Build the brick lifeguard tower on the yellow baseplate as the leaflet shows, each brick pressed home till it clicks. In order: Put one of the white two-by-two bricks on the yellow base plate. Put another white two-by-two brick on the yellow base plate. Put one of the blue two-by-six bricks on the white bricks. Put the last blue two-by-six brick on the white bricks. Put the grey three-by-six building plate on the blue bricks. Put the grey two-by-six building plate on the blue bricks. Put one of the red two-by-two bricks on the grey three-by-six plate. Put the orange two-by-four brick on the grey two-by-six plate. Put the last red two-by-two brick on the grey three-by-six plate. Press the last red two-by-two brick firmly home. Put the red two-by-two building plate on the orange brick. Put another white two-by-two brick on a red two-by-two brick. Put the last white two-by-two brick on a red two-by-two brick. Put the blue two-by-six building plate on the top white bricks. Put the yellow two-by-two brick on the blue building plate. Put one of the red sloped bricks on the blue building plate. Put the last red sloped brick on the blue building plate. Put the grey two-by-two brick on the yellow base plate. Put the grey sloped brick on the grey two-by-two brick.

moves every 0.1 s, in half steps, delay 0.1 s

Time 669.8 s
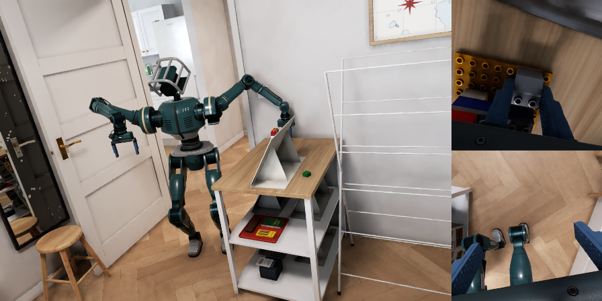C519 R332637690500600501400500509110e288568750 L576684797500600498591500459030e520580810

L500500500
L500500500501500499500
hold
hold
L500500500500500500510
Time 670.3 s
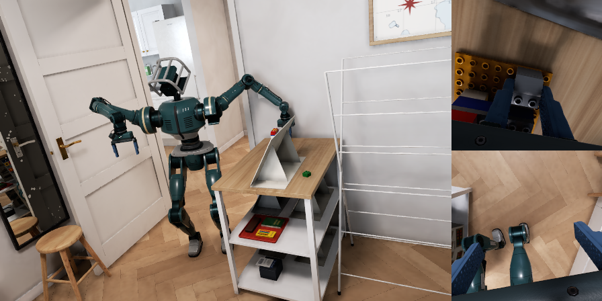C519 R332636690500600500400500509110e288568750 L575684797500600499591499459030e520580810

L500500500500500500509
hold
hold
L500496500
L500474500
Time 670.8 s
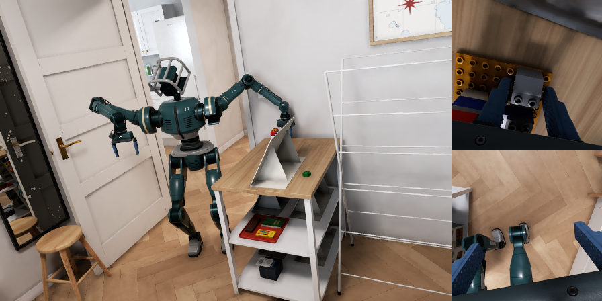C519 R332636690500600500400500509110e288568750 L575684797500600499591499459039e520580810

L501446499500500500531
L502420496
L503408489
L509404481
L514406474
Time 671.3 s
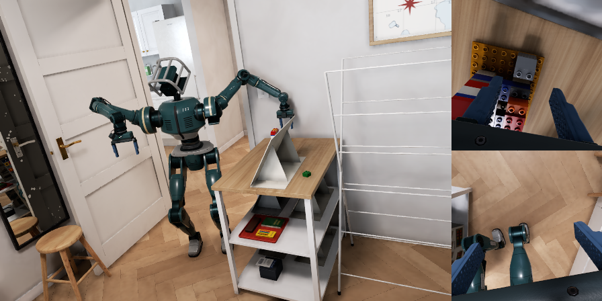C519 R332636690500600500400500509110e288568750 L576665795500600499591499459062e515571810

L517410465
L519416455
L522428453
L520446454e510484466
L517466460
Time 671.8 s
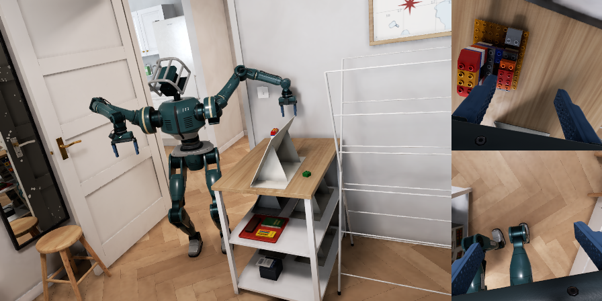C519 R332636690500600500400500509110e288568750 L581643784500600499591499459070e512563805

L514486468
L511496482
L503500494
hold
hold
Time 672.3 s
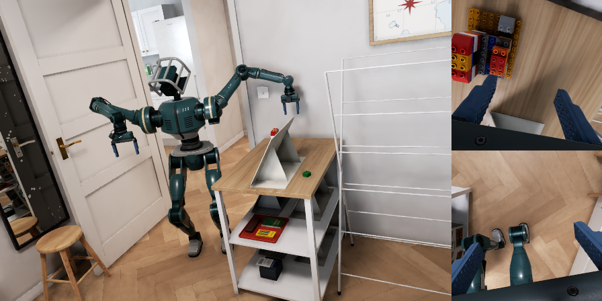C519 R332636690500600500400500509110e288567750 L583639779500600499591500459070e515562800

hold
hold
hold
hold
hold
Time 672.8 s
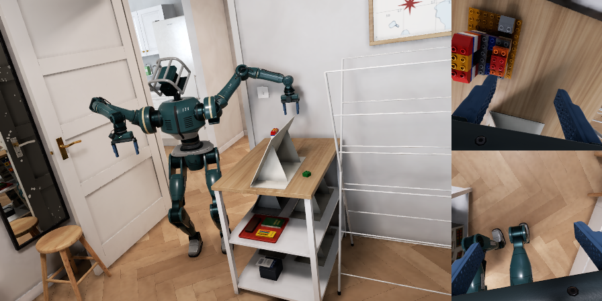C519 R332636690500600500400500509110e288567750 L583639779500600499591499459070e514562800

hold
hold
hold
hold
hold
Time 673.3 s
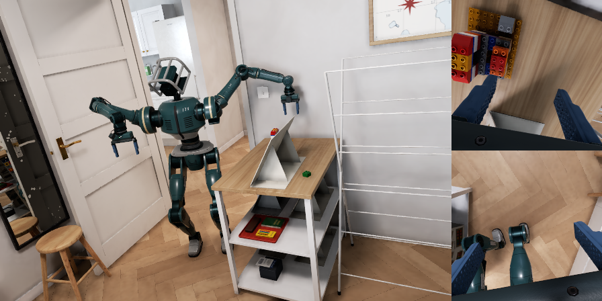C519 R332636690500600500400500509110e288567750 L583639779500600499591499459070e514562800

done
